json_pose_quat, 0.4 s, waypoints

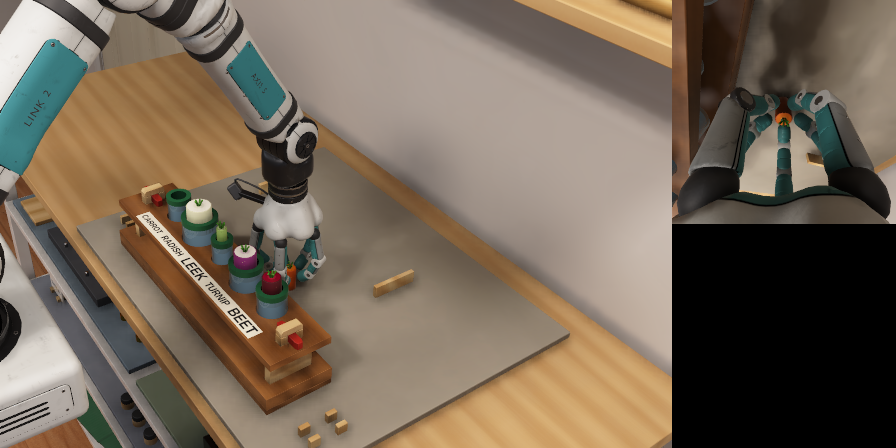R 574 137 901, 4 3 -100, 88 -48 2, 30, tips 0 -22 147, 20 -6 146, 13 17 146, -14 20 146, -23 -7 147. Base. Camera 9 -740 1729, 49 65 -58, 82 -58 4
{"arm": {"position": [0.574, 0.137, 0.901], "rotation": [0.003, -0.859, -0.512, -0.024], "gripper": 0.030, "thumb": [0.000, -0.022, 0.147], "index": [0.020, -0.006, 0.146], "middle": [0.013, 0.017, 0.146], "ring": [-0.014, 0.020, 0.146], "little": [-0.023, -0.007, 0.147]}, "base": [0.000, 0.000, 0.000]}

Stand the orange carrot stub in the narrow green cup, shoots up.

{"arm": {"position": [0.574, 0.137, 0.900], "rotation": [0.004, -0.857, -0.514, -0.027], "gripper": 0.016, "thumb": [0.000, -0.014, 0.147], "index": [0.011, -0.004, 0.147], "middle": [0.008, 0.011, 0.147], "ring": [-0.010, 0.014, 0.147], "little": [-0.015, -0.004, 0.147]}}
